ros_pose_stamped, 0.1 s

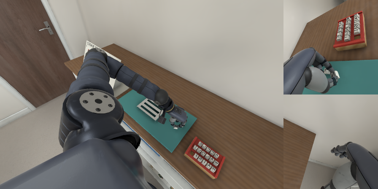R 485 -198 471, 0 0 -100, 100 0 0, 96, tips 15 -12 123, 21 106 124, 4 106 125, -13 107 122, -28 104 102. L 413 237 68, 2 -3 -100, -73 68 -3, 2, tips 16 -34 124, 16 -58 125, 7 -45 64, -10 -42 57, -22 -41 52. Base. Head 59 47. Camera 91 69 651, 35 58 -73, 85 -52 0
right_pose: {position: {x: 0.4850, y: -0.1983, z: 0.4710}, orientation: {x: 0.708, y: 0.707, z: 0.000, w: 0.000}}
right_gripper: {position: 0.0960}
right_thumb: {thumb_x: 0.0149, thumb_y: -0.0121, thumb_z: 0.1231}
right_index: {index_x: 0.0211, index_y: 0.1057, index_z: 0.1242}
right_middle: {middle_x: 0.0039, middle_y: 0.1063, middle_z: 0.1253}
right_ring: {ring_x: -0.0125, ring_y: 0.1067, ring_z: 0.1216}
right_little: {little_x: -0.0281, little_y: 0.1044, little_z: 0.1022}
left_pose: {position: {x: 0.4132, y: 0.2373, z: 0.0676}, orientation: {x: -0.400, y: 0.917, z: -0.016, w: 0.005}}
left_gripper: {position: 0.0023}
left_thumb: {thumb_x: 0.0156, thumb_y: -0.0342, thumb_z: 0.1237}
left_index: {index_x: 0.0161, index_y: -0.0583, index_z: 0.1250}
left_middle: {middle_x: 0.0069, middle_y: -0.0445, middle_z: 0.0641}
left_ring: {ring_x: -0.0096, ring_y: -0.0415, ring_z: 0.0573}
left_little: {little_x: -0.0217, little_y: -0.0413, little_z: 0.0521}
base: {forward: 0.0000, left: 0.0000, turn_left: 0.000}
head: {pan: 1.025, tilt: 0.823}

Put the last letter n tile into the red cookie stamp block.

right_pose: {position: {x: 0.4858, y: -0.1988, z: 0.4708}, orientation: {x: 0.708, y: 0.707, z: 0.000, w: 0.000}}
left_pose: {position: {x: 0.4256, y: 0.1984, z: 0.0836}, orientation: {x: -0.486, y: 0.874, z: -0.014, w: 0.008}}
left_gripper: {position: 0.0000}
left_thumb: {thumb_x: 0.0171, thumb_y: -0.0454, thumb_z: 0.1200}
left_index: {index_x: 0.0179, index_y: -0.0463, index_z: 0.1209}
left_middle: {middle_x: 0.0069, middle_y: -0.0448, middle_z: 0.0628}
left_ring: {ring_x: -0.0102, ring_y: -0.0420, ring_z: 0.0565}
left_little: {little_x: -0.0215, little_y: -0.0416, little_z: 0.0509}
head: {pan: 1.024, tilt: 0.823}
